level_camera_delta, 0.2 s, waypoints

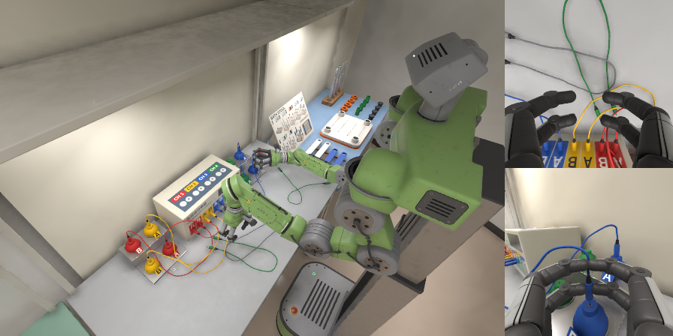R 26 880 1021, -100 0 -7, -7 1 100, 0, tips 19 -7 130, 18 6 131, -18 10 129, -18 -11 129. L -39 878 573, 0 100 0, -58 0 -82, 33, tips 18 25 131, 18 -25 130, -18 -25 130, -18 25 130. Base. Camera 977, 2 68 73, 100 -3 0

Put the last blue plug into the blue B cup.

R500526500500499499500t500519485i500471474m500474480r500527480 L500500500500500500499t500501500i500500500m500499500r500501500 B501500500
